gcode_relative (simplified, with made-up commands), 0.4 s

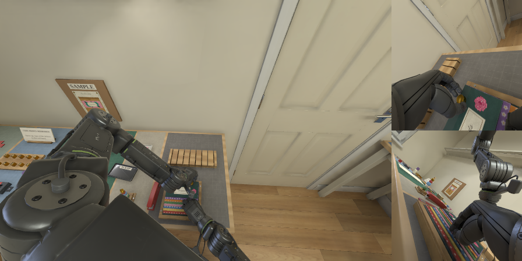R 271 205 39, 17 62 -76, 20 73 65, 0, tips 7 35 101, 17 36 103, 4 43 106, -11 40 102, -23 40 92. L 378 235 51, 0 -1 -100, -100 -1 0, 19, tips 14 -23 104, 19 -55 105, 5 -54 105, -8 -36 47, -18 -35 43. Base. Head 33 46. Camera 119 46 740, 58 38 -72, 54 -84 0

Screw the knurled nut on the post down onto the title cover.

T2 G91 G1 X-0.4 Y0.2 Z0.8 A0.4 B0.0 C-9.1 S0.0
T2 M100 (thumb) 0.2 -18.2 -6.0
T2 M100 (index) -0.5 11.5 -4.1
T2 M100 (middle) -1.0 8.7 -4.2
T2 M100 (ring) 0.6 1.0 4.1
T2 M100 (little) 0.4 0.2 3.4
